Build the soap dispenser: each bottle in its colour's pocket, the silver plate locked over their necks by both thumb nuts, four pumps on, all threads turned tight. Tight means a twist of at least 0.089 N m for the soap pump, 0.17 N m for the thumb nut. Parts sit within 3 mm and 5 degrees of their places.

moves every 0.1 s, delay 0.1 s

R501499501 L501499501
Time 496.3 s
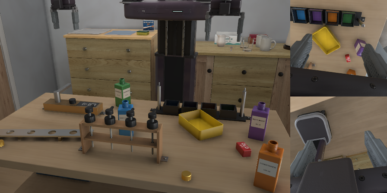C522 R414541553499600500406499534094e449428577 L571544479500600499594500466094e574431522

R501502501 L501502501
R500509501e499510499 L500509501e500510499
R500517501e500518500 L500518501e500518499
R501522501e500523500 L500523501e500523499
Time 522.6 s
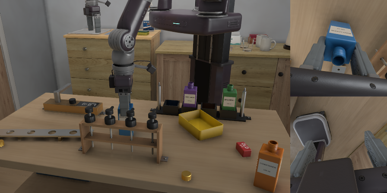C522 R433553618499600500446499584094e476441616 L486594445500600499497499400047e520487480

L504456503500501500500
L507446506500503500500
L511441511501504500500
L518443518501504499500
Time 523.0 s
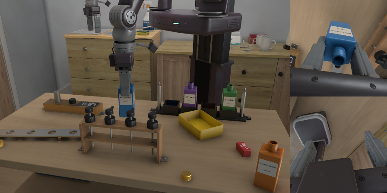C522 R433553618499600500446499584094e476441616 L488575447499600498495498400047e523472483

L526449525501504499500
L533460532501504499500
L539470538501504500500
L543482541501504499500
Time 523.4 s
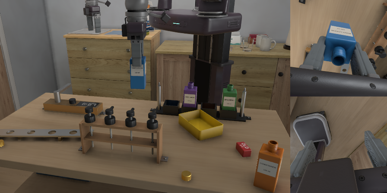C522 R433553618499600500446499584094e476441616 L499556458499600498489498401047e532451492

L545492543501505499500
L545504544501505499500
L544515542501504499500
L538529536501504499500
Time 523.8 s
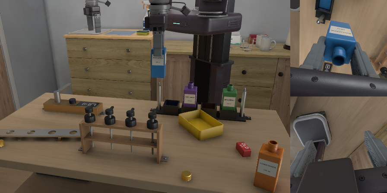C522 R433553618499600500446499584094e476441616 L517555476499600499482499402047e543439503

L530541529500504500500
L520549519500503500500
L511549509500502500500
L504537503
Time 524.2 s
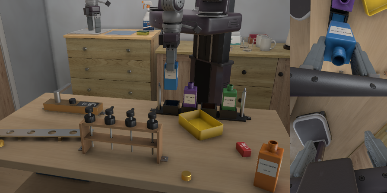C522 R433553618499600500446499584094e476441616 L528573487500600499477499403047e540446500

L502523501
L501510501
hold
hold
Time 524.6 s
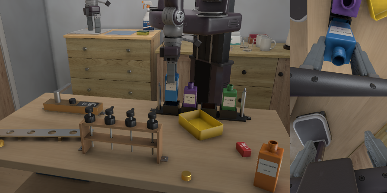C522 R433553618499600500446499584094e476441616 L528582487500600499477499403047e536456495

hold
hold
hold
L502500500
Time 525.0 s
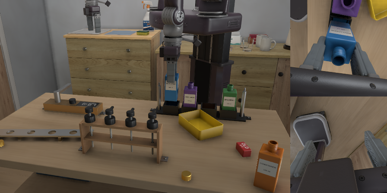C522 R433553618499600500446499584094e476441616 L528582487500600499477499403047e536456495

L502502500
L501504499
L501505500500501500500
L501504499
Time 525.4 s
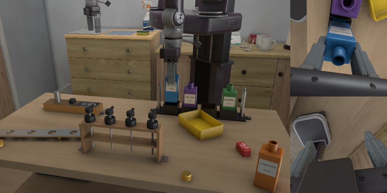C522 R433553618499600500446499584094e476441616 L528583487500600499477499403047e536457495

L501504500
L501505500
L501505500
L502504501
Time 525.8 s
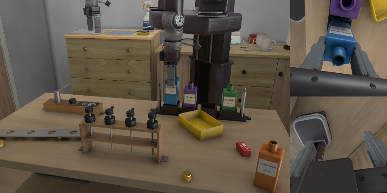C522 R433553618499600500446499584094e476441616 L528586486500600499476499403047e536459495

L501504500
L501503500
hold
hold
